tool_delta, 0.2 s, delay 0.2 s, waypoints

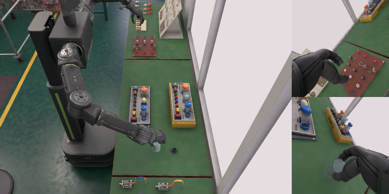R 60 1032 649, 0 100 0, 77 0 63, 35, tips 13 14 104, 20 61 105, 5 62 105, -8 34 52, -17 33 47. L -54 899 1532, 0 100 0, -97 0 26, 36, tips 13 -15 105, 20 -64 106, 6 -64 105, -9 -34 55, -18 -33 50. Base. Camera 1090, 0 74 68, 100 -1 0

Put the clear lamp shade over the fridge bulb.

R500500476499501499485t501520496i499491498m500489497r500500498l500500498 L499500500500500500501t499501500r500500500l500500500 B500500500
